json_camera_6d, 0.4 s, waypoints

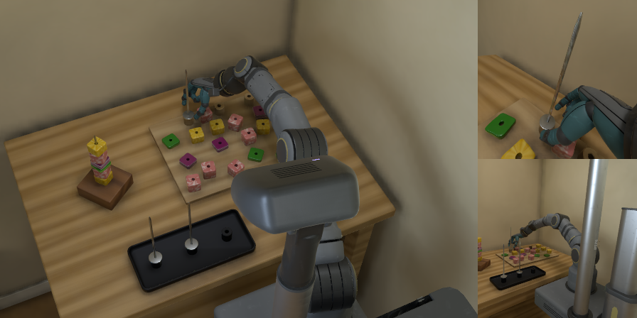R -121 -127 1761, -43 75 50, -57 -65 50, 29, tips 13 11 104, 13 68 106, 5 37 62. Base. Camera 1368, 2 -62 -79
{"arm": {"position": [-0.121, -0.127, 1.761], "rotation": [-0.703, 0.076, -0.708, -0.570, -0.655, 0.496], "gripper": 0.029, "thumb": [0.013, 0.011, 0.104], "index": [0.013, 0.068, 0.106], "middle": [0.005, 0.037, 0.062]}, "base": [0.000, 0.000, 0.000]}

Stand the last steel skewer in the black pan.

{"arm": {"position": [-0.127, -0.116, 1.768], "rotation": [-0.701, 0.072, -0.709, -0.570, -0.655, 0.497], "gripper": 0.029, "thumb": [0.013, 0.011, 0.104], "index": [0.013, 0.068, 0.106], "middle": [0.005, 0.037, 0.062]}, "base": [0.000, 0.000, 0.000]}
